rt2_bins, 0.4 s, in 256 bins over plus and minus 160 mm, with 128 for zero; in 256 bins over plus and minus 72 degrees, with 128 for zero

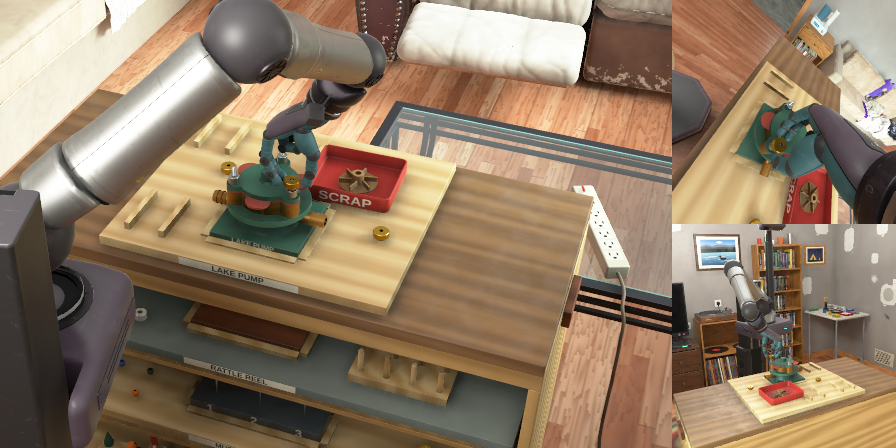R 472 -273 138, -3 -9 -100, 30 95 -9, 30, tips 15 24 124, 24 69 125, 6 69 126, -10 40 66, -22 39 59. Camera -941 -430 1107, 80 5 -60, 9 -100 3

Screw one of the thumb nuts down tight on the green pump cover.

0 128 128 128 128 127 217 200 128 131 128 128 124 128 128 124 127 128 128 128 128 128 128
